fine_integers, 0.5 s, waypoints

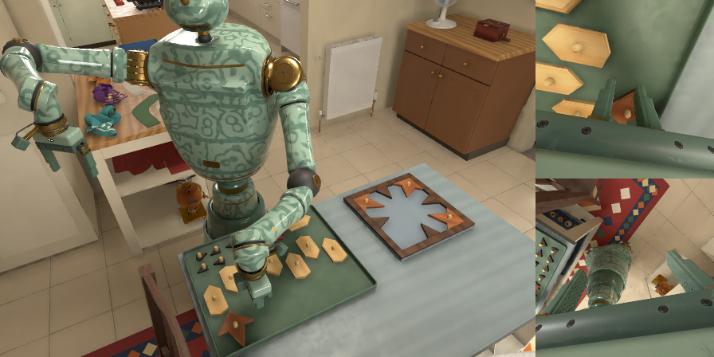R 424 -249 1120, 1 0 -100, 0 -100 0, 110. L 527 266 865, -2 0 -100, 78 62 -2, 27. Base. Camera 998 463 1670, -74 -23 -63, -26 96 -5
42393,-24876,112040,31375,8,82,11000,52666,26639,86465,-13591,-28135,155,2695,0,0,0

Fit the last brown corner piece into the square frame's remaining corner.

42383,-24871,112016,31393,7,46,11000,58719,22581,85189,-13309,-28444,100,2695,-6,0,2
